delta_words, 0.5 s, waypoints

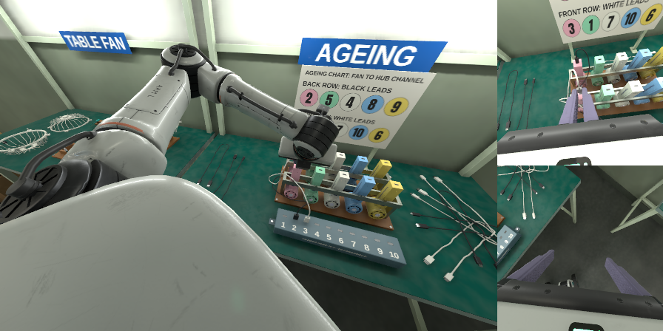R 465 279 -170, 25 97 6, 22 0 -98, 128. L 171 360 423, 19 75 63, 96 0 -29, 11. Base. Head 52 42. Camera 561, 0 67 74, 100 0 0

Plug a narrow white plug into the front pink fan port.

R right 0 L right 1 down 10 away 1 tipaway 0 close 11 B500500500
